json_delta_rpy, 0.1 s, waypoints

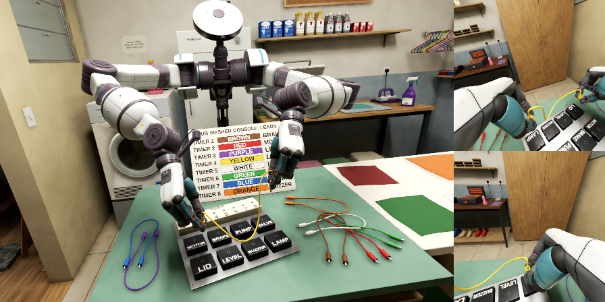R 907 -160 148, 15 48 -87, 95 -33 -1, 0, tips 19 44 152, 24 69 155, 9 56 79. L 854 51 216, 3 -35 -94, -100 -3 -2, 0, tips 23 -44 153, 26 -71 155, 9 -56 79. Base. Camera 1442 -127 536, -93 8 -35, 11 99 -7

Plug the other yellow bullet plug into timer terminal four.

{"right": {"position": {"x": 7.9, "y": -14.0, "z": -44.7}, "rotation": {"roll": 1.4, "pitch": -1.1, "yaw": 3.0}, "thumb": {"thumb_x": 8.9, "thumb_y": 31.0, "thumb_z": -13.0}, "index": {"index_x": 6.0, "index_y": -31.1, "index_z": -15.0}, "middle": {"middle_x": 0.0, "middle_y": -0.9, "middle_z": -0.2}}, "left": {"position": {"x": 15.6, "y": -15.3, "z": 1.4}, "rotation": {"roll": 5.5, "pitch": 0.7, "yaw": -1.5}, "thumb": {"thumb_x": 3.2, "thumb_y": -20.2, "thumb_z": -7.2}, "index": {"index_x": 2.1, "index_y": 20.6, "index_z": -8.6}, "middle": {"middle_x": 0.0, "middle_y": 1.0, "middle_z": 0.8}}, "base": {"forward": 0.3, "left": -0.6, "turn_left": 0.0}}
